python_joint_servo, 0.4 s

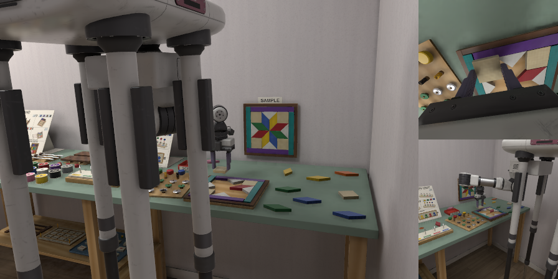R joints -58 96 101 124 91 78 114, 638 -20 77, 0 0 -100, 0 -100 0, 53. Torso joints 666. Base. Camera -609 -487 479, 90 37 -21, 37 -93 -4
arm.servo_j([-1.010, 1.675, 1.759, 2.161, 1.588, 1.355, 1.998])
arm.gripper.move(0.053)
torso.move(0.666)
base.move(0.000, 0.000, 0.000)

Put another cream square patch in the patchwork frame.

arm.servo_j([-1.045, 1.658, 1.805, 2.218, 1.638, 1.331, 1.971])
arm.gripper.move(0.049)
